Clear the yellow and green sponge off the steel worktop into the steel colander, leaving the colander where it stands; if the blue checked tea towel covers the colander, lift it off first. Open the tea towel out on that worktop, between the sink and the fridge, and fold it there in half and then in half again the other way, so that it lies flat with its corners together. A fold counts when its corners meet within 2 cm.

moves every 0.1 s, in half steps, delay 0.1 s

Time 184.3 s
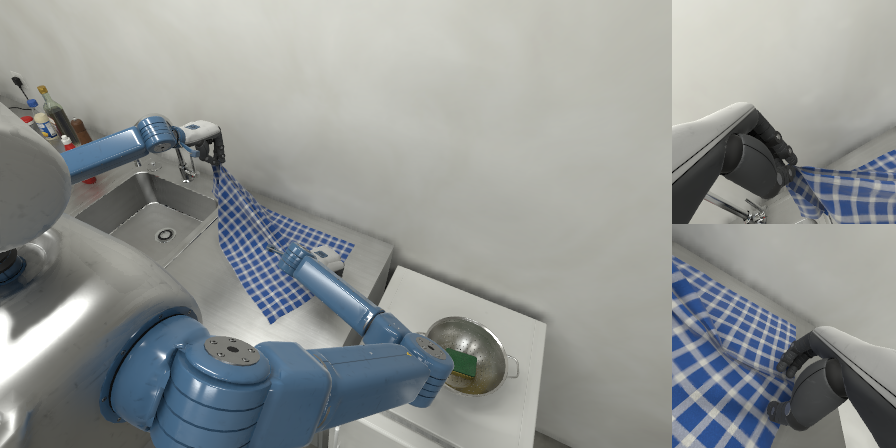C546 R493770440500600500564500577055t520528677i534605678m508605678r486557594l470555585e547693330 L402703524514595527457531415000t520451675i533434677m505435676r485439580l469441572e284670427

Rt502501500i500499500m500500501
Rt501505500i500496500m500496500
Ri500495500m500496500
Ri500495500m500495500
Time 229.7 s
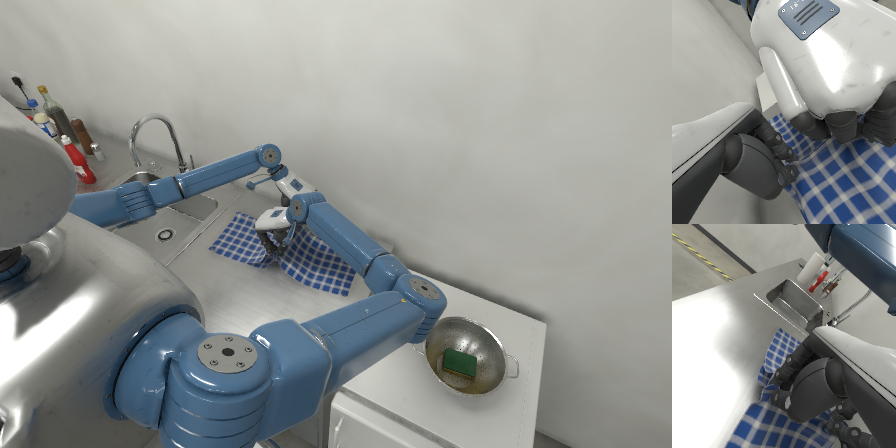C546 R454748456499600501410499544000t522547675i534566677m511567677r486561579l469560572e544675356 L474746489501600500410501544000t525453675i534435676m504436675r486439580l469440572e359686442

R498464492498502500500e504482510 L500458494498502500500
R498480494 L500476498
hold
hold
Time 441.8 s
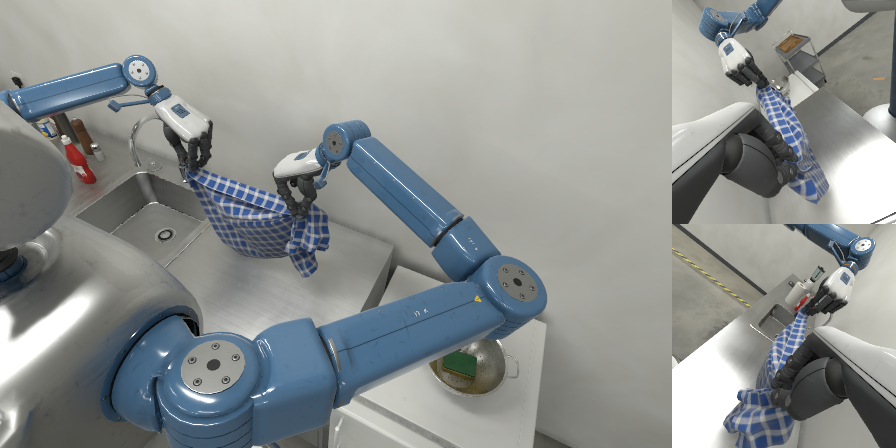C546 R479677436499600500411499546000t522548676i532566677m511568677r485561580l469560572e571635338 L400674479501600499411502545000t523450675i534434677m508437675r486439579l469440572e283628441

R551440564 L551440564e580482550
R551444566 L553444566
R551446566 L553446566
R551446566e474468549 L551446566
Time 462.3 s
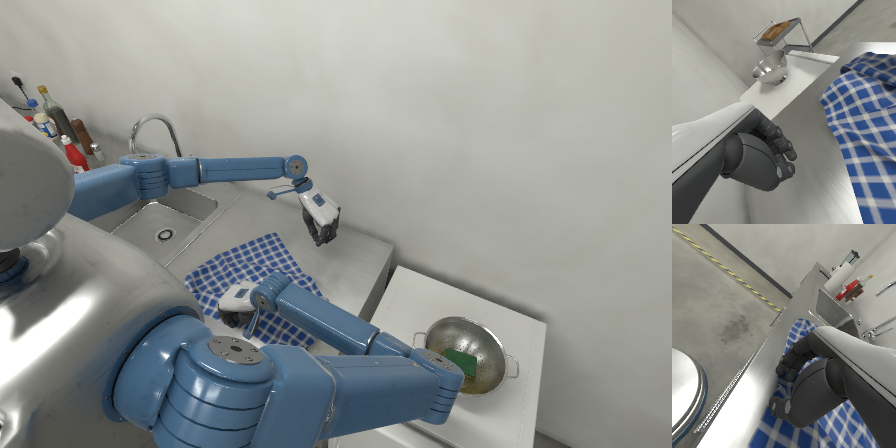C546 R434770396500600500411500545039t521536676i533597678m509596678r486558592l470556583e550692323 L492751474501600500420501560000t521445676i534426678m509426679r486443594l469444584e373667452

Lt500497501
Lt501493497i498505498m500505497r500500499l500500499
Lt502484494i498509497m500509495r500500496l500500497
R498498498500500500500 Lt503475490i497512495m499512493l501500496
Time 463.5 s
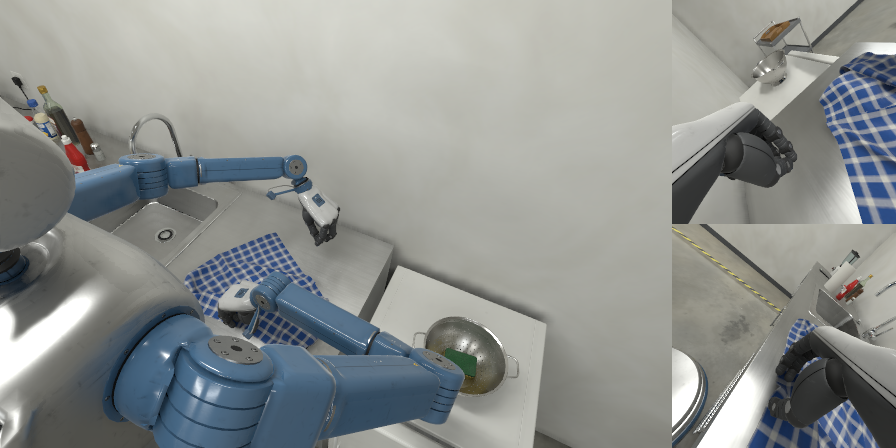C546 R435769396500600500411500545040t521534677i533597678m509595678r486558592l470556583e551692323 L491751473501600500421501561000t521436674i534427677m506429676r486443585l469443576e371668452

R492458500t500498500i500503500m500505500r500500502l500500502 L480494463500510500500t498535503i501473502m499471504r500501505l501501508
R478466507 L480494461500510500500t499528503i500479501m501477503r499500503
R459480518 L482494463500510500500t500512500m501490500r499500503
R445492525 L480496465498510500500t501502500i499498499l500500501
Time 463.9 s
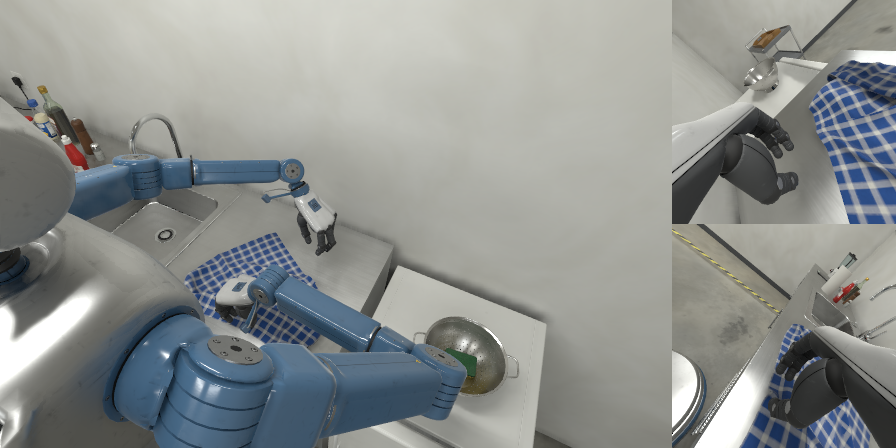C546 R433762397500600500411500545045t521533677i533599678m509599678r486558593l469556584e551691325 L488751466501600500425500566045t520467676i536401679m506401679r486444590l470445584e367668452

R439496529l501500500 L480496465498512500500m501500499r500500503e494500500
R439498529 L480496465498512500500t501499501e492498500
R439498527 L482494465498510500500m501501500
R439498525 L482496463498510500500
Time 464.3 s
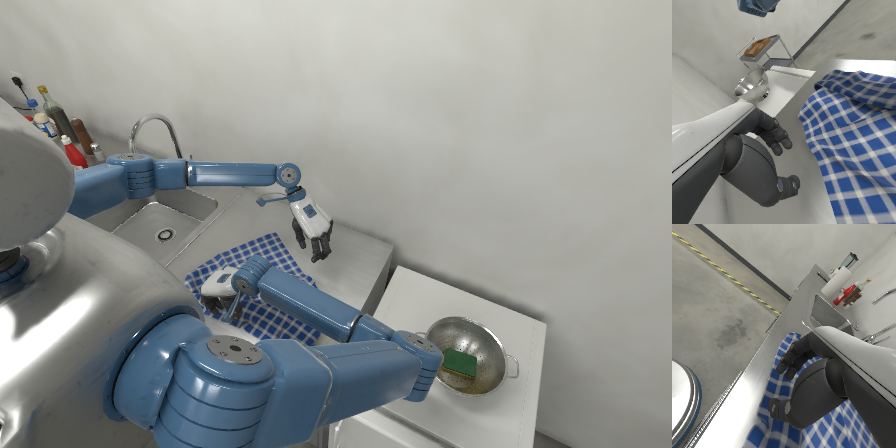C546 R421761403500600500411500545046t521533677i533600678m509600678r486558594l470556585e541695335 L484750459501600500431501572049t520469676i535399678m508398678r486443594l470445585e363668453

R439496525 L482496461500510500500i499501500
R445498525 L484498463500510502500t500499500
R451502522 L488502465498508502500
R465510516 L494508468498506500500
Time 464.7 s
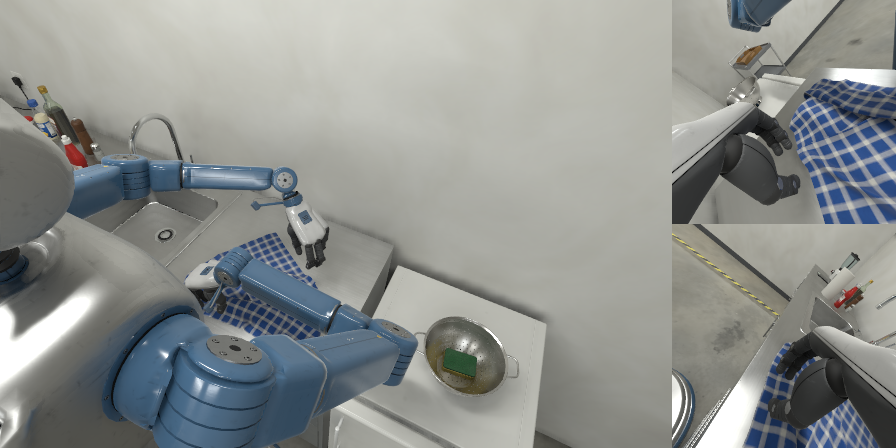C546 R407761410500600500411501545046t521533677i533600678m509600678r486558594l470556585e528700345 L480750451501600500437501578047t521468677i534400678m509399678r486443594l470445585e360669452

R480518509 L499512472
R494524502 L503512476
R498524498 L507512478
R500522496 L507514478e514504497
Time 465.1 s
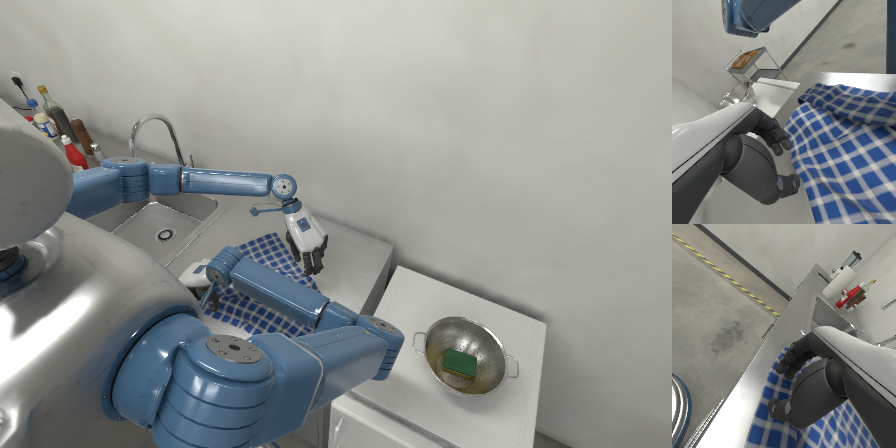C546 R403765412501600499411501545046t521533677i533600678m509600678r486558594l470556585e525702346 L480752446501600499438501579047t521467677i534400678m509399678r486443594l470445585e359671452

R502522496 L505514480e514504497
R502516498 L503510486
R500506498
hold
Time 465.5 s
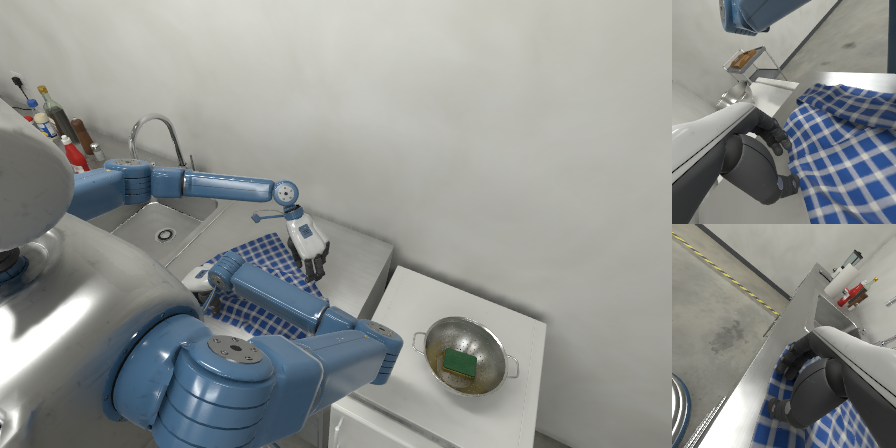C546 R403770412500600500411500545046t521533677i533600678m509600678r486558594l470556585e525703345 L481755442501600499438501579046t521467677i534400678m509399678r486443594l470445585e361672451

hold
hold
Rt501501500 L507506486500502500500
L517516473500504500500
L520526465500506500500
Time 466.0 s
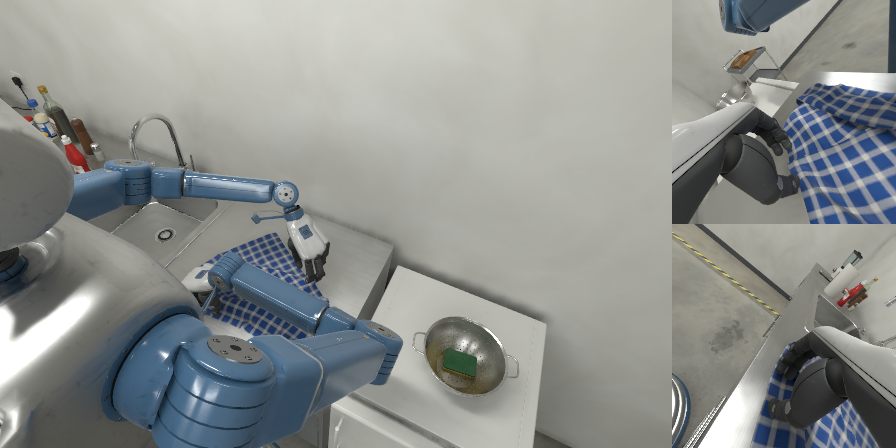C546 R403770412500600500411500545046t521532677i533600678m509600678r486558594l470556585e525703345 L482756442501600499439501579046t521467677i534400678m509399678r486443594l470445585e361672451

L518528467
L513526475502502500500
L505522488
L500524496
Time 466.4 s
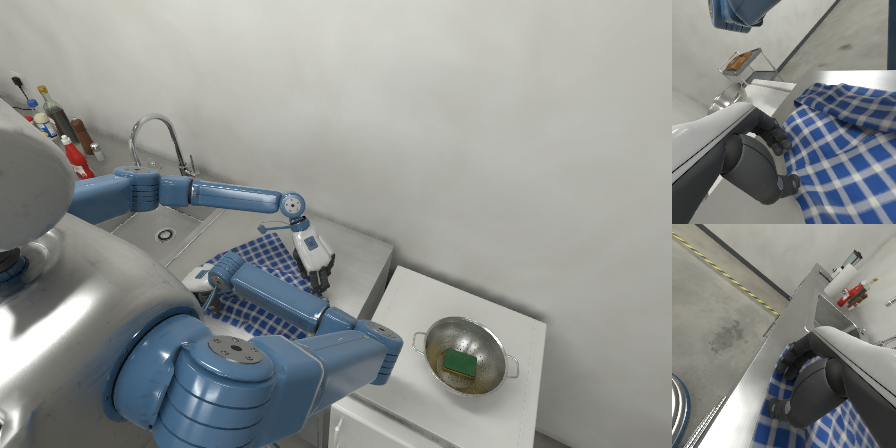C546 R403770412500600500411500545046t521533677i533600678m509600678r486558594l470556585e525703345 L486762435501600499441501581046t521467677i534400678m509399678r486443594l470445585e366676448

L498524498
L500524496
L500520498
L500512498
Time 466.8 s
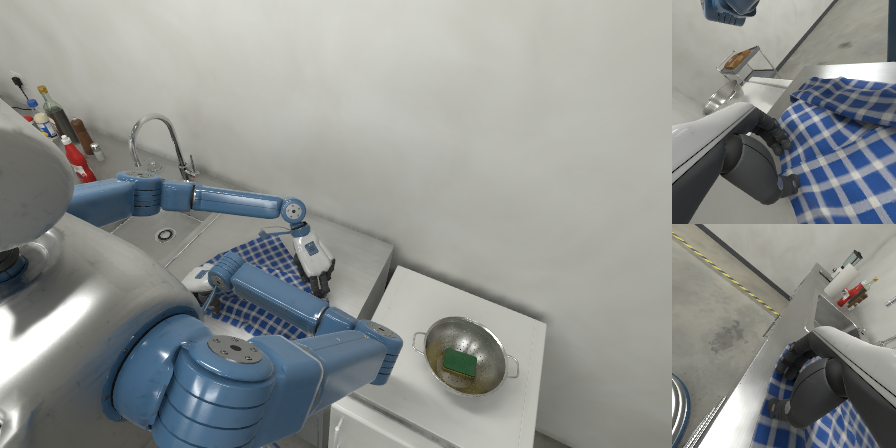C546 R403770412500600500411500545046t521533677i533600678m509600678r486558594l470556585e525703345 L486768435501600499441501581046t521467677i534400678m509400678r486443594l470445585e368679446

hold
hold
hold
Lt500497500i500504500m500504500
L500510496t500495500i500505500m500505500
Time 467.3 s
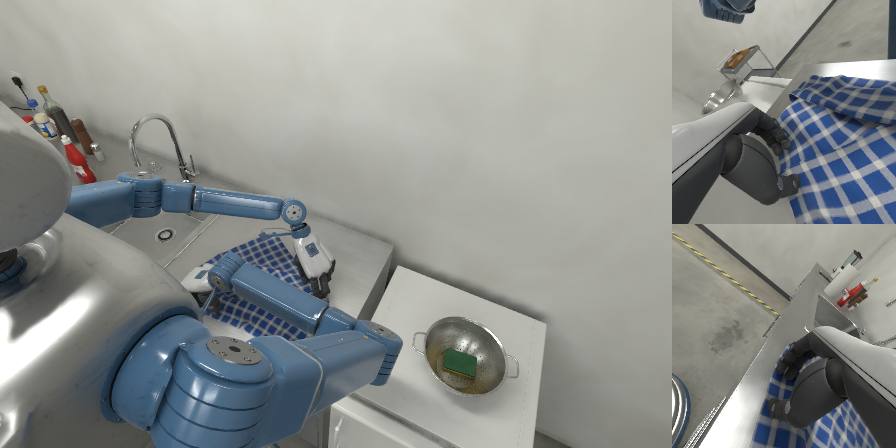C546 R403770412500600500411500545046t522533677i533600678m509600678r486558594l470556585e525703345 L486768435501600500441501581046t522467677i534400678m509400678r486443594l470445585e368679446

Rt500499500 L500510494i500505500m500505500
L500510494i500505500m500505500
L500510494t499493500i500505500m500505500
L500510494i500505500m500505500
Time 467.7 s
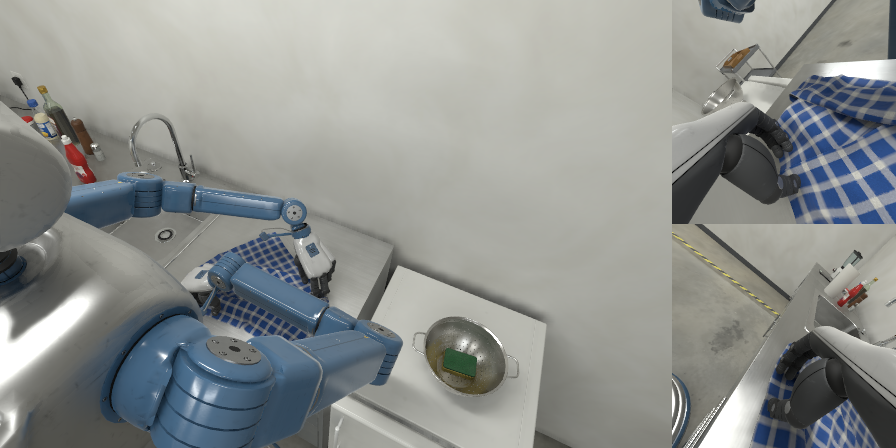C546 R403770412500600500411500545046t522533676i533600678m509600678r486558594l470556585e525703345 L486768435500600500441500581041t522468677i534405678m509405678r486443594l470445585e368679446

L502510492t499492499i500506500m500505500
Lt499490499i500506500m500505500
L502510492i500506500m500505500
L500510494t500491499i500506500m500505500
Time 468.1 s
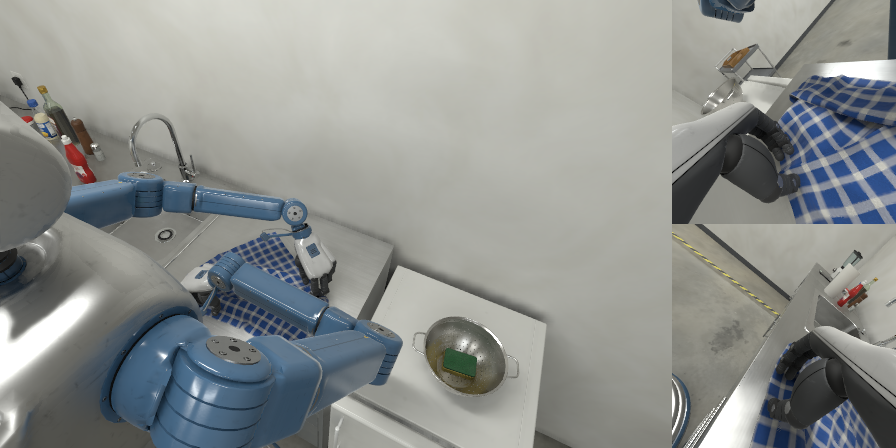C546 R403770412500600500411500545046t522533676i533600678m509600678r486558594l470556585e525703345 L487768434500600500441500581030t521464677i534413678m509413678r486443594l470445585e369679446

Lt500491499i500506500m500505500
L500510492t500491499i500506500m500505500
Lt500491499i500506500m500505500
L500510492t500491499i500506500m500505500
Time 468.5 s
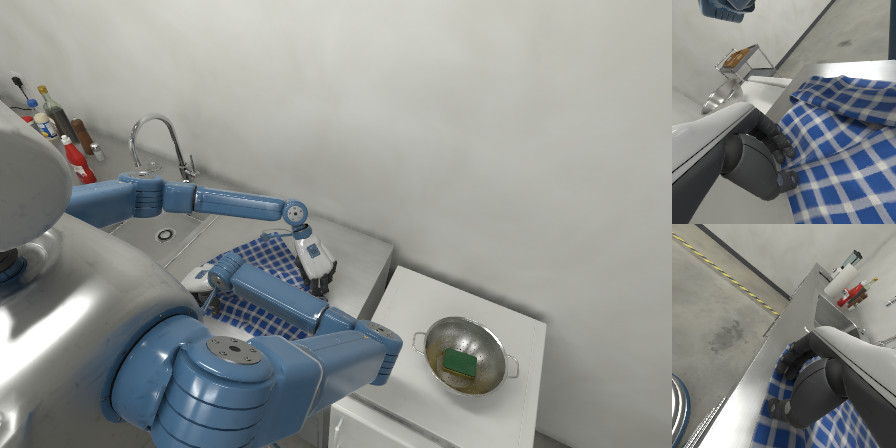C546 R403770412500600500411500545046t522533676i533600678m509600678r486558594l470556585e525703345 L487768434500600500441500581021t521461677i534420678m509418678r486443594l470445585e369679446

Rt499500501 Lt500491499i500506500m500505500
L500510492t500491499i500506500m500505500
Lt500491499i500506499m500505500
Lt500491499m500505500
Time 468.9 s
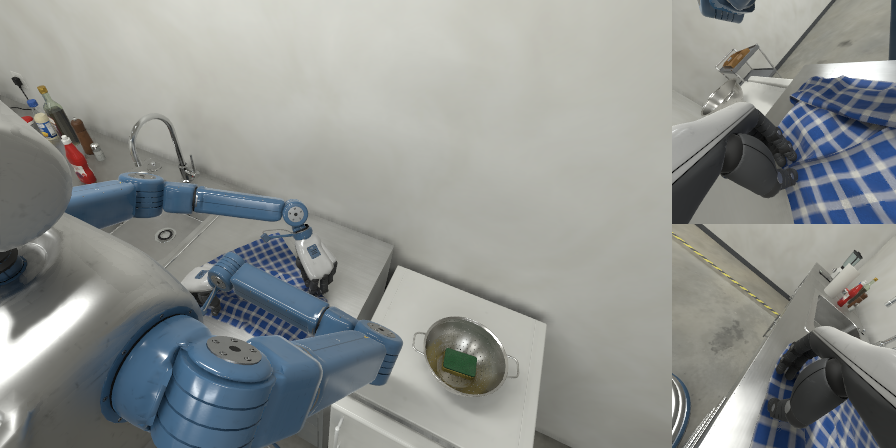C546 R403770412500600500411500545046t521533677i533600678m509600678r486558594l470556585e525703345 L487768434500600500441500581009t521456677i534427679m509424678r486443594l470445585e369679446

Lt500490499m500505499
L500508494t500489499m500504500
Rt500500499 L500498494t500489499e504498500
L500484496t501489499m500501500
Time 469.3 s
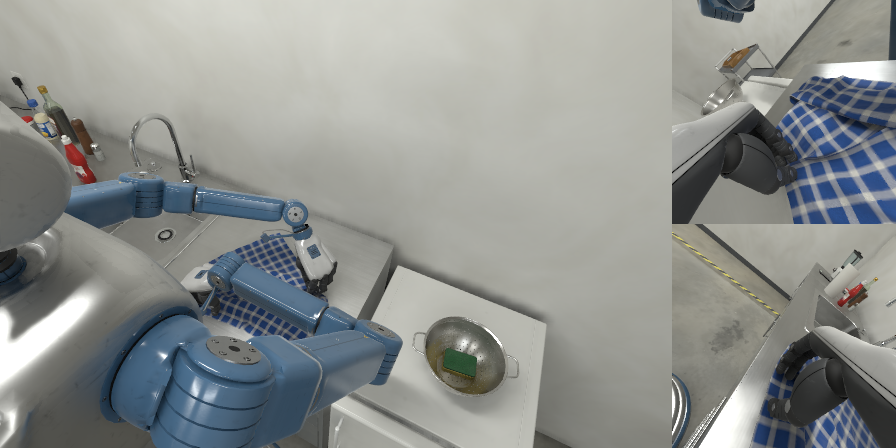C546 R403770412500600500411500545046t521533677i533600678m509600678r486558594l470556585e525703345 L487768434500600501441500581001t521453678i534431678m509430678r486443594l470445585e369679446

L498468498t501489497i499502499m500504498r500499499
Rt499499500 L498456500t502476492i497509497m499510494r500499497l501500497
L496456506t504465486i495515494m498516491r500500496l501500496
L497460514498496500500t504461484i494517493m497517490r500500496l501499496
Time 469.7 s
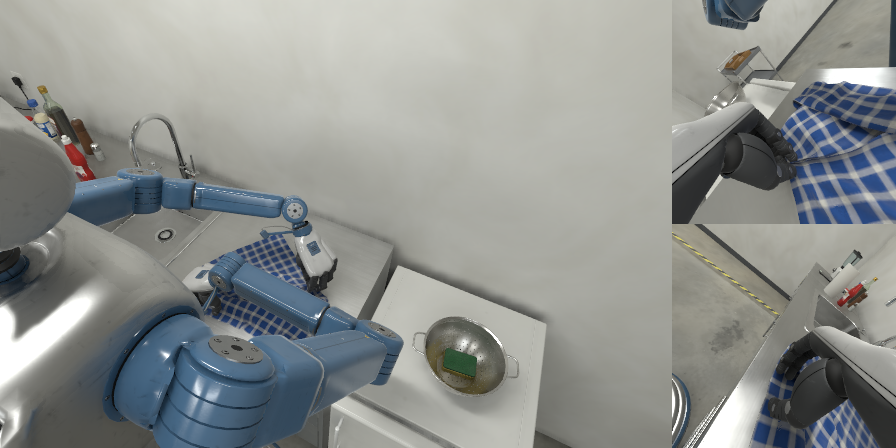C546 R403770412500600500411500545045t521533676i533600678m509600678r486558594l470556585e525703345 L488763433501600500441501581000t521449678i534429678m510429679r486443593l470445584e367677448

Rt500499500 L495468528498492500500r500500496l501499496
L494472540500488500500r500500496l501499496
L492476544500486500500i497516493r500499496e491482512
L492476544500486500500r500499496l500499497
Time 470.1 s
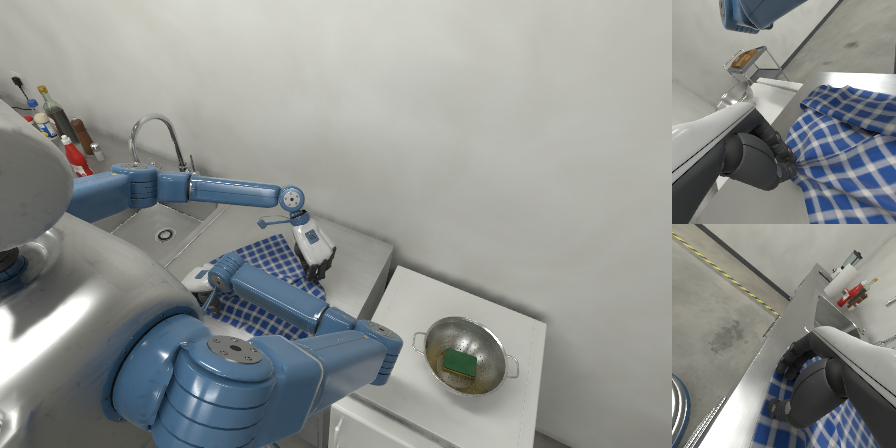C546 R403770412500600500411500545046t521533676i533600678m509600678r486558594l470556585e525703345 L486756439501600499437501577000t521449678i531431678m512429678r486443588l470443579e364673450

L492478544500488502500r500499496l500499497
L494476544500488500500r500499496l500499497
L496482536502490500500r500499497l500499497
Rt501500500 L495486526502492500500r499499497
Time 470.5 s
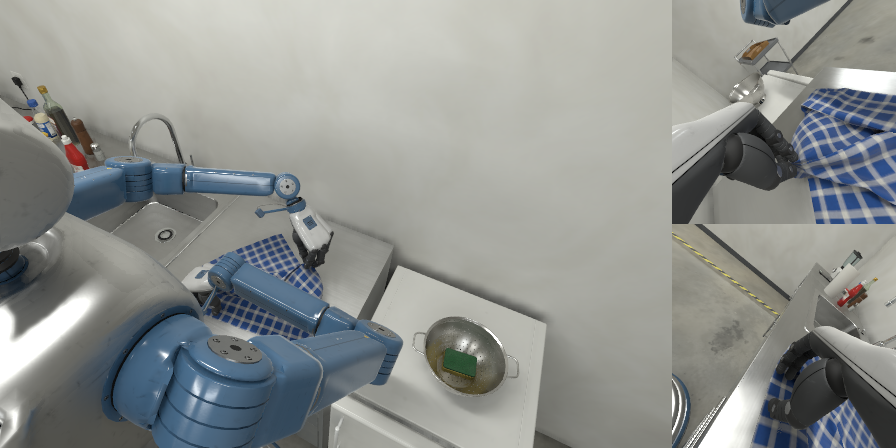C546 R403770412500600500411500545046t521533676i533600678m509600678r486558594l470556585e525703345 L485751449501600499430502571000t522449678i536431678m512429679r486442583l470442575e361670452

L497490512r499498498l500499498
L498496504500498500500
L500498498r500498499
Lr500498499
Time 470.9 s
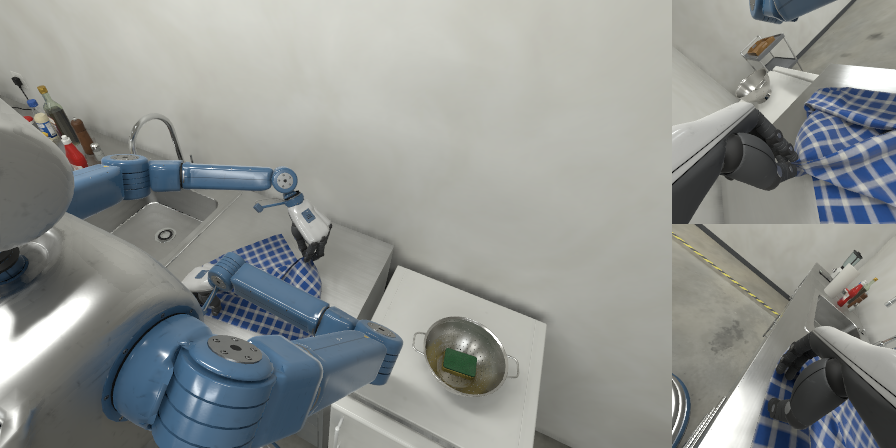C546 R403770412500600500411500545046t521533676i533600678m509600678r486558594l470556585e525703345 L484749453501600499427501568000t522449678i536431678m512429679r486440580l469441572e360669453

Rt501500501
hold
L498500506500498500500
L495502520500494500500
L490504533500490500500
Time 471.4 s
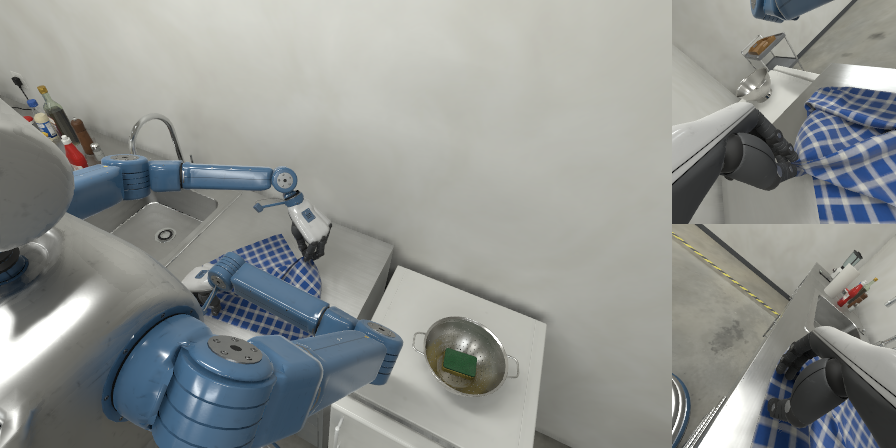C546 R403770412500600500411500545046t521533677i533600678m509600678r486558594l470556585e525703345 L484749455501600499426501567000t522449678i536431678m512429679r486439579l469441572e360669453

L488504539500488500500
L488504541502488500500
L490504543502488500500
Rt500499499 L490504543502488500500e506494504
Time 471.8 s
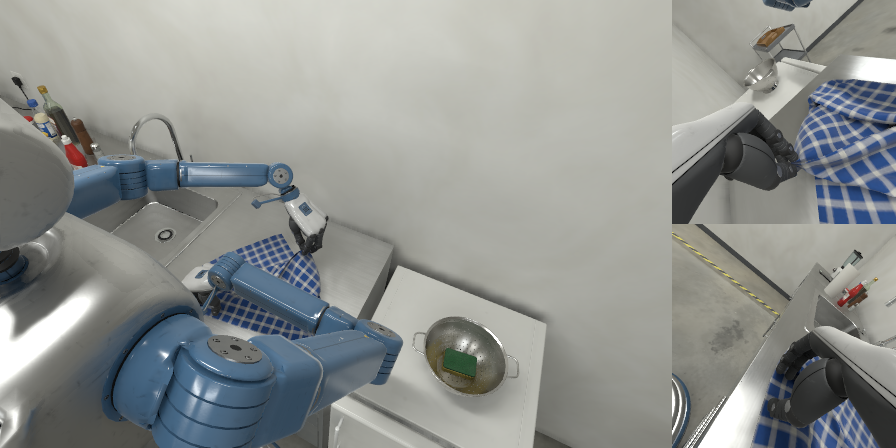C546 R403770412500600500411500545046t521533677i533600678m509600678r486558594l470556585e525703345 L481751463501600499421501561000t522449678i536431678m512429679r486439579l469441572e358669453

L488504543500488500500
L488502543502488500500
L488504543502488500500
L490504541502490500500
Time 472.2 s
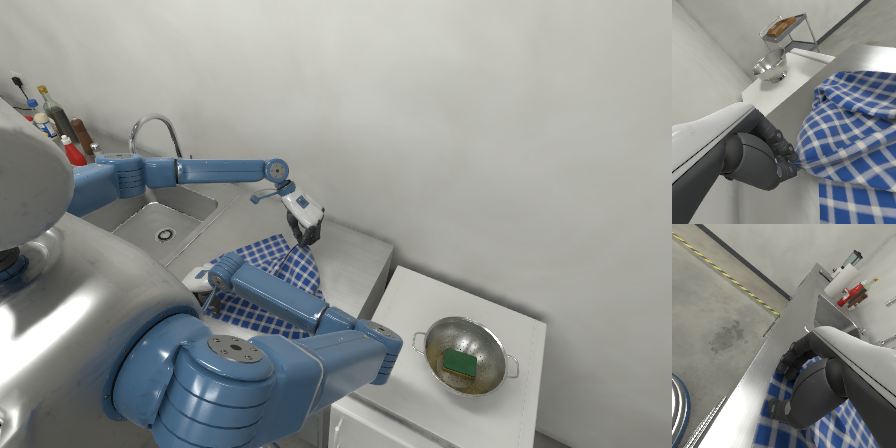C546 R403770412500600500411500545047t521532676i533600678m509600678r486558594l470556585e525703345 L479752473501600499415501553000t522449678i536431678m512429679r486439579l469441572e356668453

L490504535500490500500
L493502522
L498498508502498500500
L502496498
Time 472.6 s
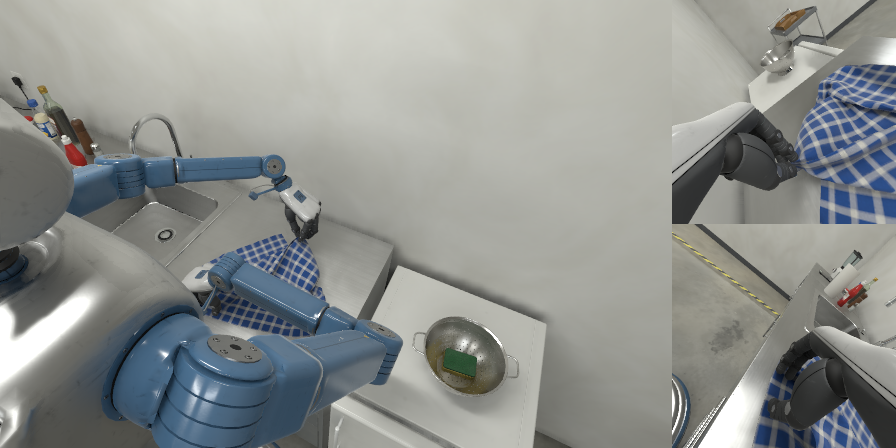C546 R403770412500600500411500545047t521532676i533600678m509600678r486558594l470556585e525703345 L477753480501600499413502549000t522449678i536431678m512429679r486439579l469441572e356669453

hold
Rt500501501
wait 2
R500500498 L502498496
hold
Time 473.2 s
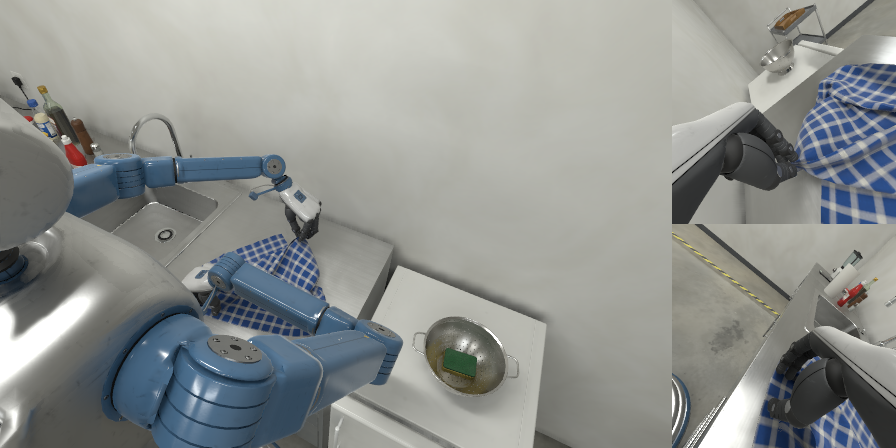C546 R403770412500600500411500545046t521533677i533600678m509600678r486558594l470556585e525703345 L477753480501600500413501549000t522449678i536431678m512429679r486439579l469441572e356668453

hold
hold
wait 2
R500484498t500501499
R500468498
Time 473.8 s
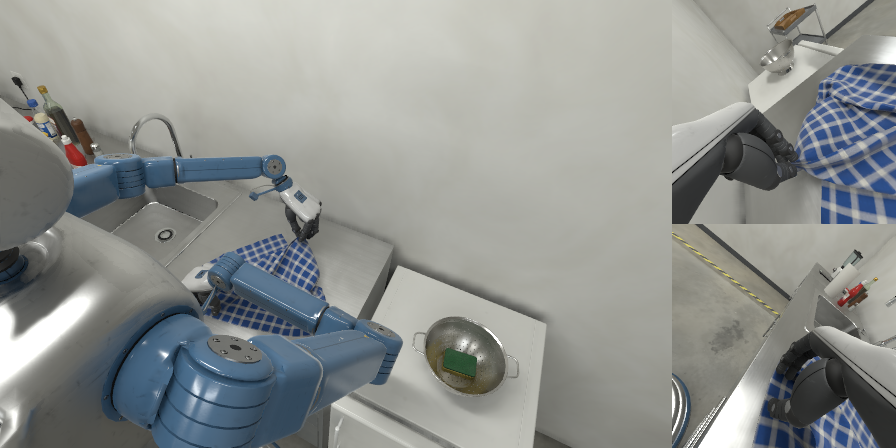C546 R403770412500600500411500545046t521533677i533600678m509600678r486558594l470556585e524703345 L477753480501600500413501549000t522449678i536431678m512429679r486439579l469441572e356668453

R502454498e513480515
R506450494t500499500
R516450491
R529454489
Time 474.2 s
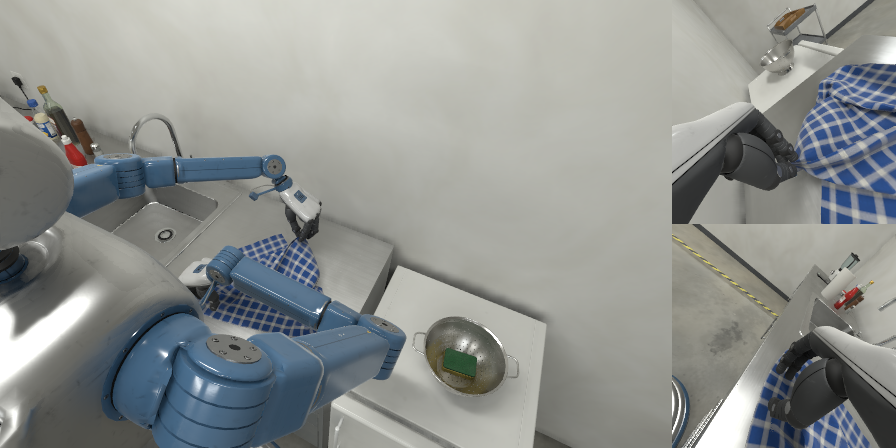C546 R403762412500600501411500545045t521534676i533600678m509600678r486558594l470556585e527700347 L477753480501600500413501549000t522449678i536431678m512429679r486439579l469441572e356668453

R547460484
R557462481
R563466479
R563468479
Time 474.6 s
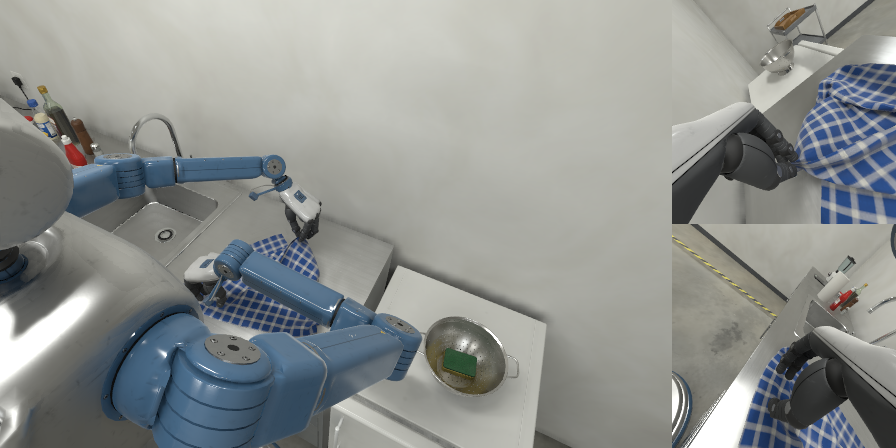C546 R414752409500600501411499545046t521533676i533600678m509600678r486558594l470556585e538694342 L477753480501600500413501549000t522449678i536431678m512429679r486439579l469441572e356668453

R563470479
R559472481
R547476486
R533484488
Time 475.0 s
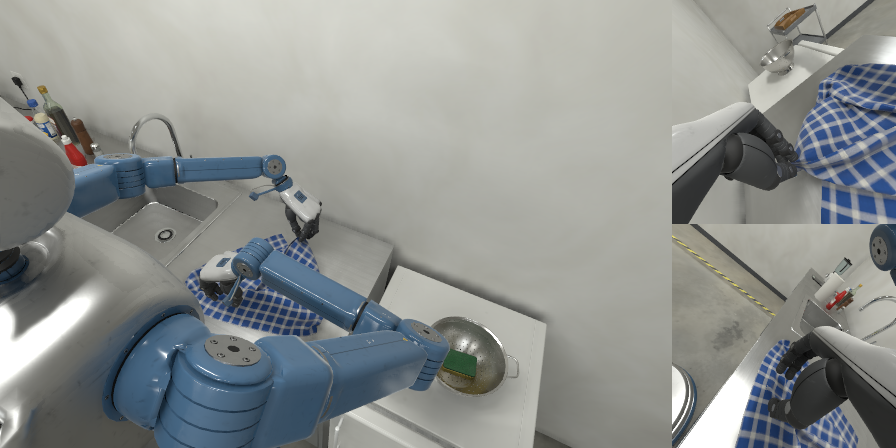C546 R425746406500600501411499545046t521533676i533600678m509600678r486558594l470556585e546689336 L478753480501600500413501549000t522449678i536431678m512429679r486439579l469441572e356668453

R516490493
hold
hold
hold
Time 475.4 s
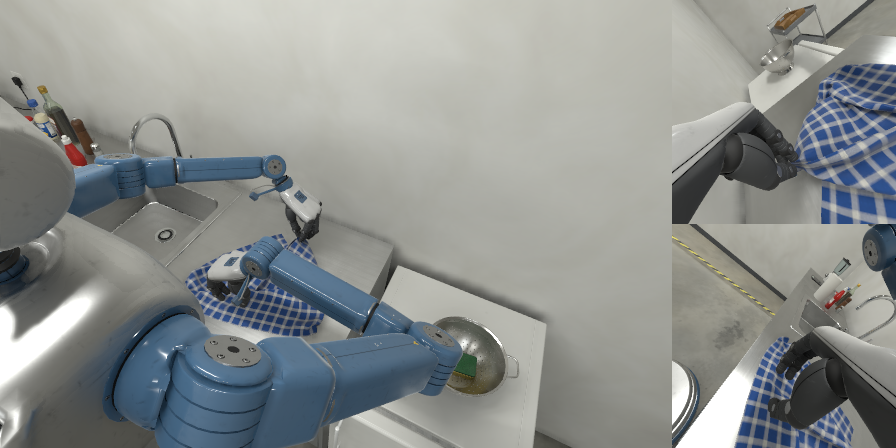C546 R430744404500600500411500545046t521533676i533600678m509600678r486558594l470556585e550686334 L478753480501600500413501549000t522449678i536431678m512429679r486439579l469441572e356668453

hold
hold
hold
R508514496500494500500
R518530495500488500500
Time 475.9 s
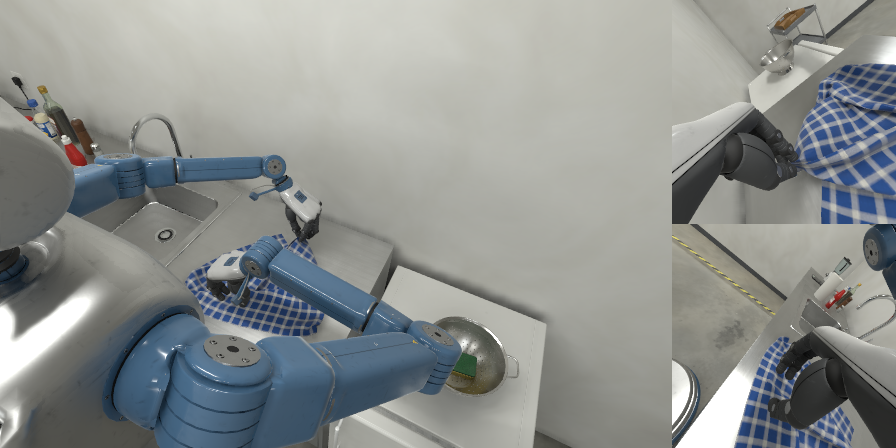C546 R430744404500600500411500545046t521533676i533600678m509600678r486558594l470556585e550686334 L478753480501600500413501549000t522449678i536431678m512429679r486439579l469441572e356668453

R528544495500482500500
R534552492500478500500
R534554492500478500500
R528550493500482500500e508490500
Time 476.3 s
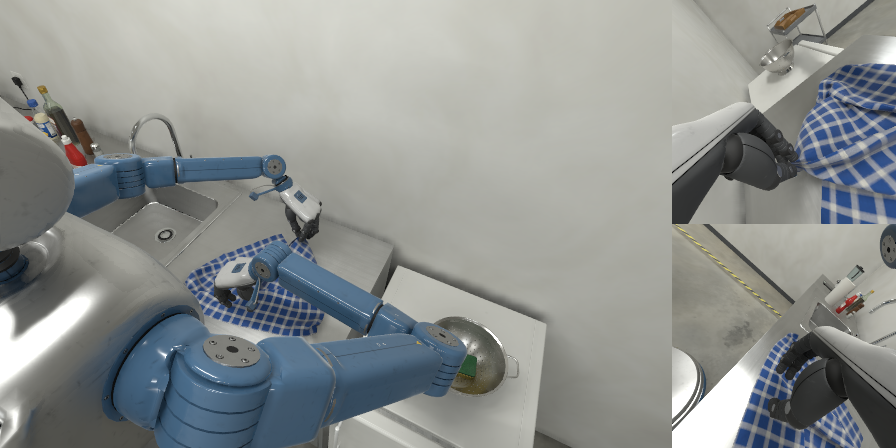C546 R435753404500600500406500534046t521533676i533600678m509600678r486558594l470556585e552685332 L477753480501600500413501549000t522449678i536431678m512429679r486439579l469441572e356668453

R518538497500488500500e504494504
R508530498500494500500
R502524498
R500524496
